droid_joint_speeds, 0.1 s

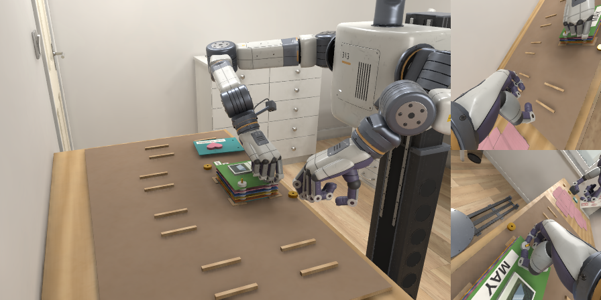R joints 86 25 -99 105 103 -48 -33, 413 53 46, 0 0 -100, -26 97 0, 7, tips 17 31 107, 18 62 108, 6 44 66, -10 42 59, -22 40 53. L joints 114 92 -109 123 95 -57 -5, 440 349 147, 0 0 -100, -83 56 0, 20, tips 17 -23 107, 17 -71 108, 6 -44 74, -10 -40 66, -21 -39 59. Torso joints 671. Base. Camera 815 876 518, -31 -87 -39, -94 34 -2

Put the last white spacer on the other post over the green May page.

[0.00, 0.00, 0.00, 0.00, 0.00, 0.00, 0.00, 1.00, 0.000, 0.000, 0.000, -0.004, 0.010, 0.005, 0.000, 0.000, 0.000, 0.000, 0.000, 0.000, 0.000, 0.000, 0.000, 0.00, 0.00, 0.00, 0.00, 0.00, 0.00, 0.00, 0.79, 0.000, 0.000, 0.000, 0.000, 0.000, 0.000, 0.000, 0.000, 0.000, 0.000, 0.000, 0.000, 0.000, 0.000, 0.000, 0.000, 0.000, 0.000, 0.00]
